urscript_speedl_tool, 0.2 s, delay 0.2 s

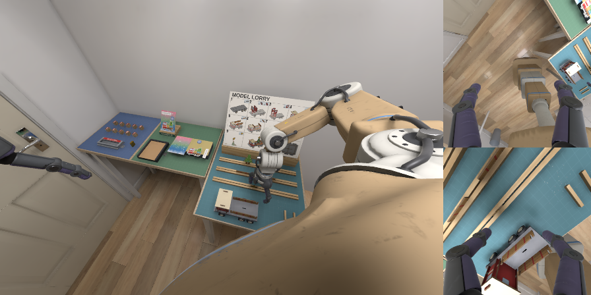R 164 631 301, 0 100 -1, 46 -1 -89, 90, tips 0 -54 146, 0 53 147. L -344 263 118, 0 100 0, 81 0 59, 126, tips 0 75 146, 0 -74 147. Base. Head -36 48. Camera 1569, 0 75 67, 100 0 0

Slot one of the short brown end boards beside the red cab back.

speedl(in_tool([0.156, -0.035, 0.012, -0.02, -0.01, -1.01]), a=5) # right
rq_move(72) # right
set_thumb([0.000, 0.000, 0.000]) # right
set_index([0.000, 0.000, 0.000]) # right
speedl(in_tool([0.000, 0.000, 0.000, 0.00, 0.00, 0.00]), a=5) # left
rq_move(0) # left
set_thumb([0.000, 0.000, 0.000]) # left
set_index([0.000, 0.000, 0.000]) # left
set_base([0.000, 0.000, 0.00])
set_head([0.00, 0.00])
